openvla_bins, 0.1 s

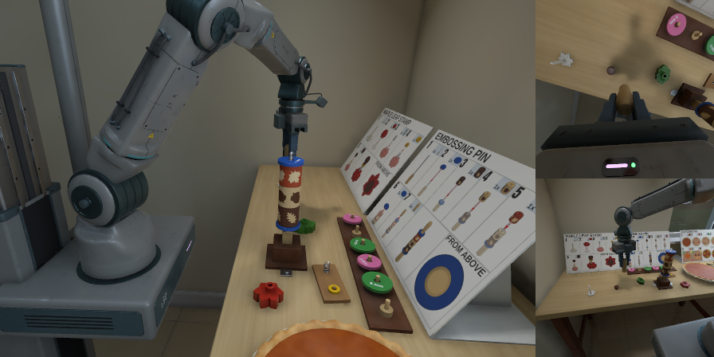R 61 -68 882, -2 94 34, 36 33 -87, 28. Camera 409, 3 -94 -34

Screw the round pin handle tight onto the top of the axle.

127 125 110 128 123 126 39
